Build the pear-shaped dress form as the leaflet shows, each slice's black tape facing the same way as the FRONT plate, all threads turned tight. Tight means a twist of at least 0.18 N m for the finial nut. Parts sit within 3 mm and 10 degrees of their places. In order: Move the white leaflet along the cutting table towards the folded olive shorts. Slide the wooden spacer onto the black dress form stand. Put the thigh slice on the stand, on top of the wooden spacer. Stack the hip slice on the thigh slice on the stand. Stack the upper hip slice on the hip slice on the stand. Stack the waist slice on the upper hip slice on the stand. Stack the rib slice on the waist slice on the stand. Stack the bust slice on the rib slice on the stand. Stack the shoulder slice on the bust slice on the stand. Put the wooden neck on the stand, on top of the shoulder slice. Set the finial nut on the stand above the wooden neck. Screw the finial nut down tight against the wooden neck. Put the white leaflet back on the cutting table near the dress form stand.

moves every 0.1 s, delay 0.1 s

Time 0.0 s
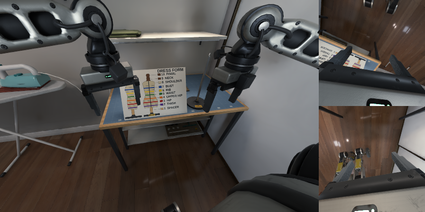C540 R551559319500600500591500541110e613526290 L468557313500600500409500460110e412508269 E476540

hold
E509499
E532498
E565496
E598494
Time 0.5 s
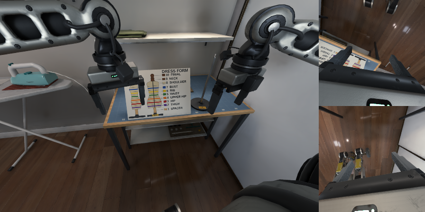C539 R557559315500600500594500534110e617526282 L474557315500600500406500466110e415509274 E480539

E623492
E637491
E636491
E620492
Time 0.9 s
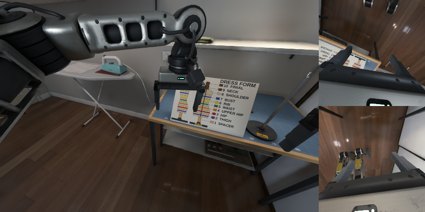C538 R592560275500600500599500484110e628527216 L520557316500600500401500517110e449509309 E509537

E592494
E556497
hold
hold
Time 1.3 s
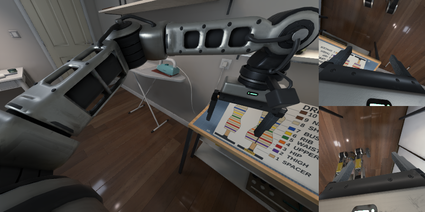C536 R603560237500600500585500448110e615528169 L552558302500600500415500552110e483510322 E531536

hold
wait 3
B500500499
B504500493
B512500482
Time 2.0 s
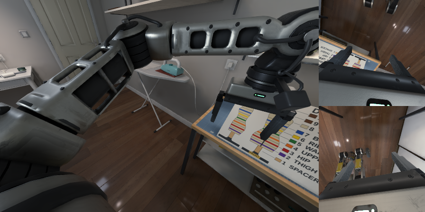C536 R604560235500600500584500446110e614527167 L553558300500600500416500554110e485510322 E532536

B521499468
R501501500 L502501501 B529499456
B535498445
B541498436
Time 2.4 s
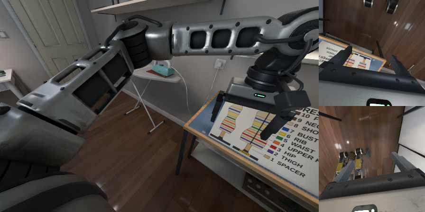C536 R604560234500600500584500446110e614528167 L553558300500600500416500554110e485510322 E532536

R501500500 B545497429
B548497425
L501500499 B548497423
B548497424
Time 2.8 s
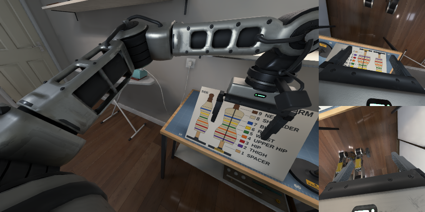C536 R604560234500600500584500446110e614528166 L554558300500600500416500554110e485510322 E532536

B546496428
B542497433
B537498441
B531499451
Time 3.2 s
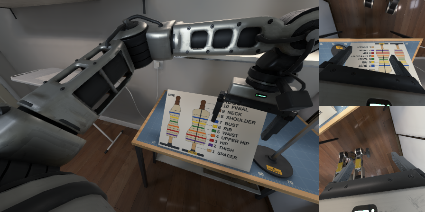C536 R604560234500600500584500446110e613528166 L554558300500600500416500554110e485510322 E532536

L499500500 B524499462
L499500500 B516499475
R499500500 B507500488
L498499500
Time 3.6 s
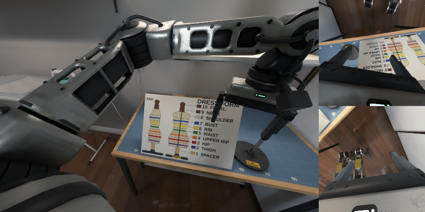C536 R604560234500600500584500446110e613528166 L553558300500600500416500554110e485510322 E532536

hold
hold
hold
hold
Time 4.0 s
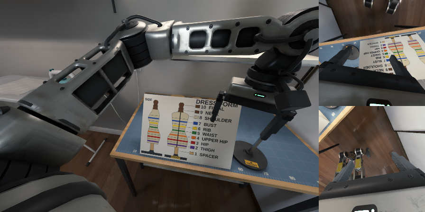C536 R603560234500600500584500446110e614528167 L553558300500600500416500554110e485510322 E532536

hold
L498499505500495500460
L495499510500489500460
L493499516500483500466
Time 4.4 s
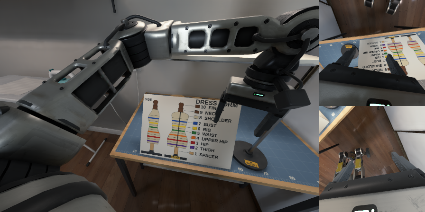C536 R603561234500600500584500446110e613528167 L553558302500600500413500550074e484510322 E532536

L492498519500479500500
L490497522500476499500
L489497523500473499500
L489498524500472500500
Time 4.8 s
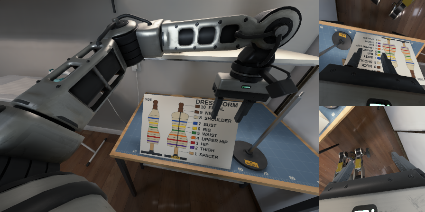C536 R603560234500600500584500446110e614528167 L549557310501600500402501519055e479509325 E532536

L489497524500471500500
L489497523500471500500
L490497522500471500500
L491498522500471500500e490494500
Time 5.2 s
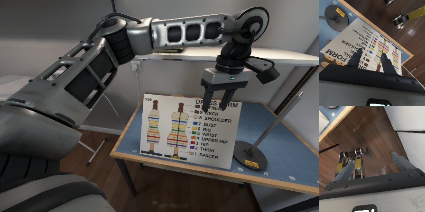C536 R603560234500600500584500446110e614528167 L544556320501600500403501476055e473509326 E532536

L491497522500471500500
L490497522500472500500
L490498523500472501500
L491498524500471501500
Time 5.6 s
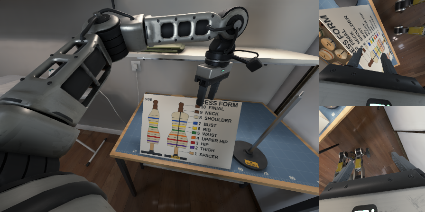C536 R603560234500600500584500446110e614528167 L540554330501600500422501438055e469507327 E532536

L491498524500471500500
L490499524500472500500
L491501524501474500500
L492503521501477500500
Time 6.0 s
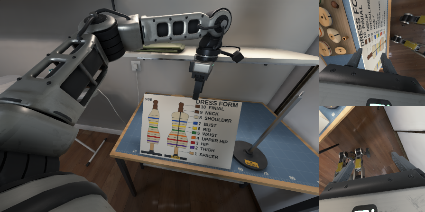C536 R603560234500600500584500446110e614528167 L536554340500600500454500411055e466507327 E532536

L494505517500480500500
L495509513500486500500
L497512508500491500500
L499509504500495500500
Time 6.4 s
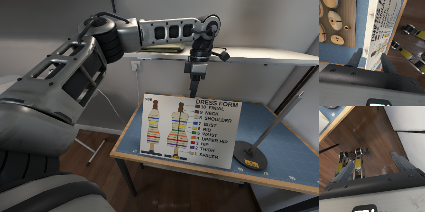C536 R603560234500600500584500446110e614528167 L534557347500600500479500402055e465508328 E532536

L500503501
hold
hold
hold
L500509500
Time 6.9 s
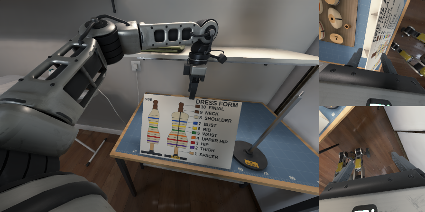C536 R603560234500600500584500446110e614528167 L534558348500600500482500402055e464509328 E532536

L500518500
L499523500
L499523500e499507503
L500520500e500504502
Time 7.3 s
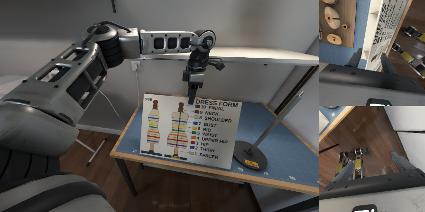C536 R603560234500600500584500446110e614528167 L534566347500600500482500402055e464511329 E532536

L501514500
L500507500
hold
hold
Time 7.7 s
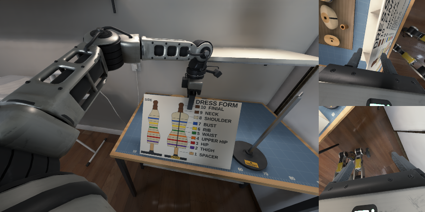C536 R603561234500600500584500446110e614528166 L534571347500600500482500402055e464513330 E532536

L500500500500500500460
L500500500500500500460
L500500500500500500460
L500500501500500500480
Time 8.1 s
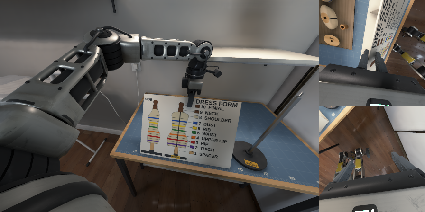C536 R603561234500600500584500446110e614528167 L534571347500600499482499402020e464513330 E532536

hold
hold
hold
L499499495
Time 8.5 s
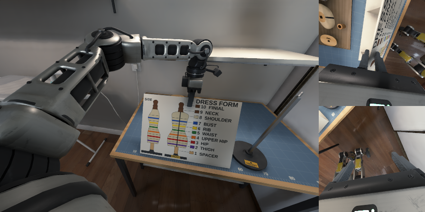C536 R603561235500600500584500446110e614528167 L534570347499600495482495402018e465514330 E532536

L497494486
L496491477
L495490472
L493489464
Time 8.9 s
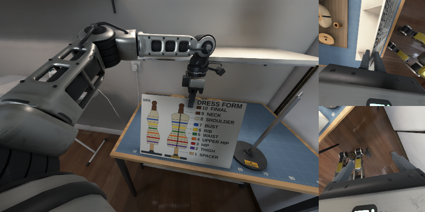C536 R603561235500600500584500446110e614528167 L532566339500600496482496402013e462512330 E532536

L492490459
L492493457
L492494459
L494491468e497485493
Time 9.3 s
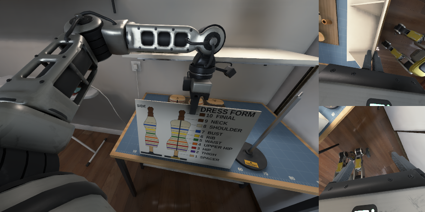C536 R603561235500600500584500446110e614528167 L529562320500600496482496402004e457507329 E532536

L496485477
L498480487
L499481495
L500488499
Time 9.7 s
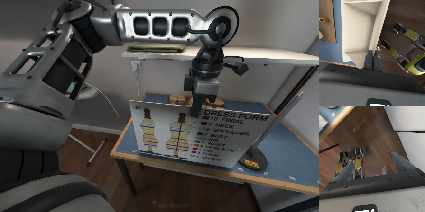C536 R603560234500600500584500446110e614528167 L527555312500600499482499402003e456502326 E532536

hold
hold
L500499500501500500500
hold
hold
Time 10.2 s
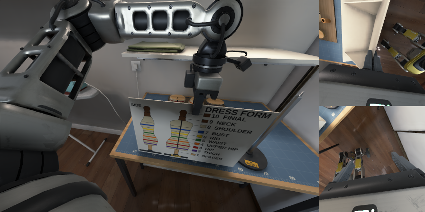C536 R603560234500600500584500446110e614528166 L527553312500600500482500402003e456500325 E532536

L493497504501496501500
L486493509501490502500
L478491512502485503500
L474490513502482504500
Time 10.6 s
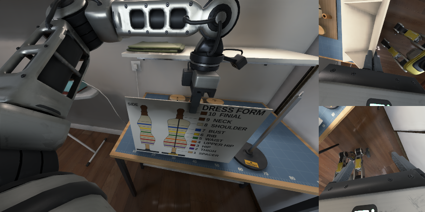C536 R603560234500600500584500446110e614528166 L524552314498600501489500401003e454500325 E532536

L469491514502479504500
L466491515503476504500e473495494
L463494515503474504500e471497493
L462496514503474504500e470500494
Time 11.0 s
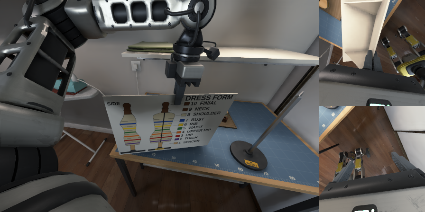C536 R603560234500600500584500446110e614528166 L511549320492600502520504402003e444498324 E532536

L462500512503474503500e469504494
L462502510504474503500
L462505510504474503500
L464506512504474502500
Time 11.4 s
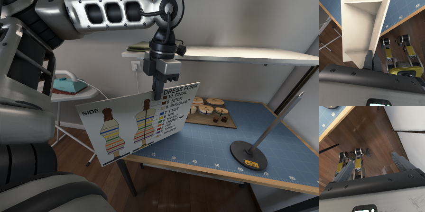C536 R603560234500600500584500446110e614528166 L495549325487599502556509418003e431500321 E532536

L470508517503474501500
L477508524503474500500
L488508536502475498500
L499508544502477496500e502503503
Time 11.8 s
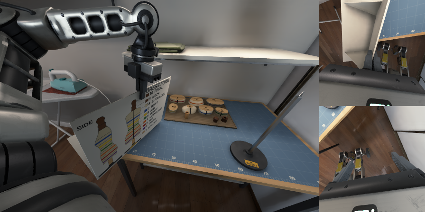C536 R603560234500600500584500446110e614528166 L482552333485599501583513446003e420506319 E532536

L509506547502481495500e513499507
L516504545502486494500e519498509
L518503539501490494500
L517502532502493495500
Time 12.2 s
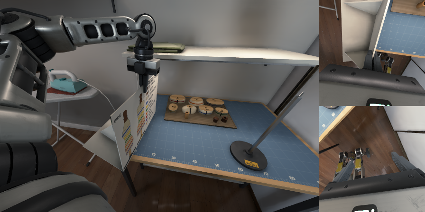C536 R603561234500600500584500446110e614528166 L485555352493600499596506473003e424507322 E532536

L514500524502496496500
L511499517501498497500
L507499509
hold
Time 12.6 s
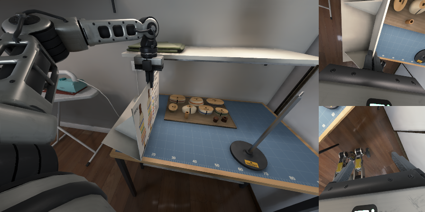C536 R603560234500600500584500446110e614528166 L490556363500600500598500481003e430507324 E532536

hold
hold
L500499500
L500500500
L500505500
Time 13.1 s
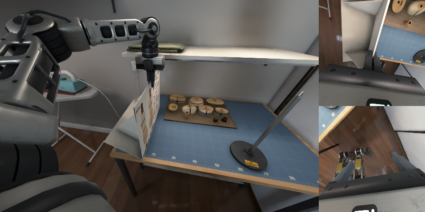C536 R603560234500600500584500446110e614528166 L491556364500600500598500481003e431507325 E532536

L500510500
L500511500
L500509500500499500525
L499505499
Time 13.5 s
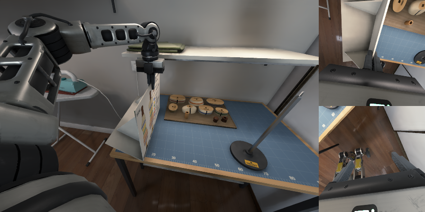C536 R603560234500600500584500446110e614528166 L491560364500600500598500481003e430508325 E532536

hold
L500501500
hold
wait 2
L491500502
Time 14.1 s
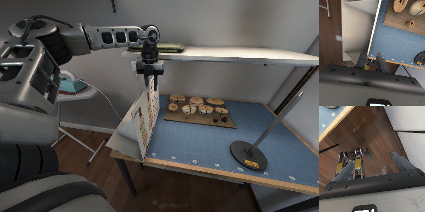C536 R603560234500600500584500446110e614528167 L491561364500600500598500482028e430509325 E532536

L482501503500500500504
L473502505
L468504506500500500505
L462507507e475508490
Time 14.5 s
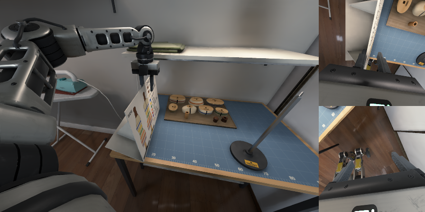C536 R603560234500600500584500446110e614528166 L484562365500600500598500482032e425511324 E532536

L459509507500500500504
L460511507
L464513506500500501504
L471513505
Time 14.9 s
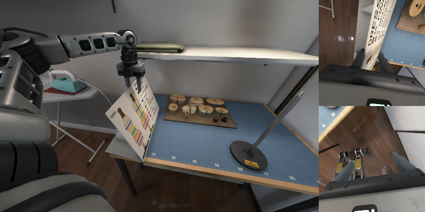C536 R603560234500600500584500446110e614528167 L468565368501600500598499482041e414516320 E532536

L477511504500500501505
L483508503
L488506502500500500500
L494503501
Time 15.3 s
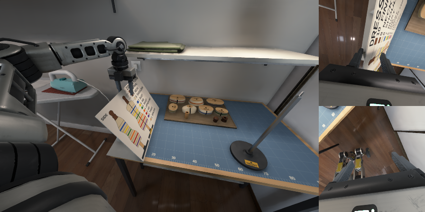C536 R603560234500600500584500446110e614528167 L457570370500600500598500482050e409520317 E532536

hold
hold
hold
L500490500
L500479500
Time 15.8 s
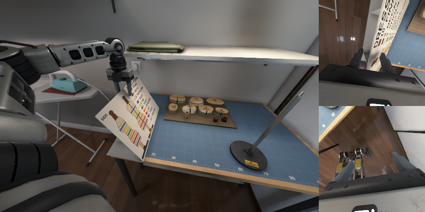C536 R603560234500600500584500446110e614528167 L455571370500600500598500482050e408521316 E532536

L501470499
L504467495501498501500
L514469485506493502500e500488496
L525475474511489503500e498487494
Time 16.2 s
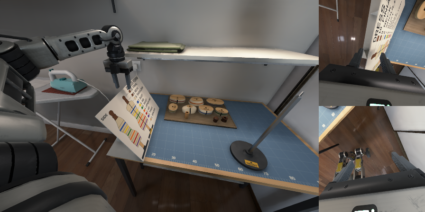C536 R603560234500600500584500446110e614528166 L456559369500600501598500483050e409518316 E532536

L533479470513487503500
L536480471514485503500
L537481471515484504500
L536481470516483505500
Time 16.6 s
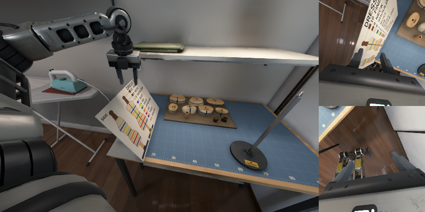C536 R603560234500600500584500446110e614528167 L471548356492597522600507505050e412509316 E532536

L534481470516482505500
L532483472515483504500e539464501
L529486477513485504500
L526489482511487504500
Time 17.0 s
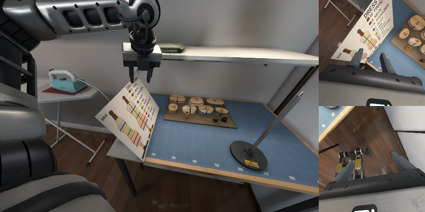C536 R603560234500600500584500446110e614528167 L483542345479590538595510529050e423498317 E532536

L521493487508490504500
L515495491505493503500
L508497495503497501500
L502499498501499500500
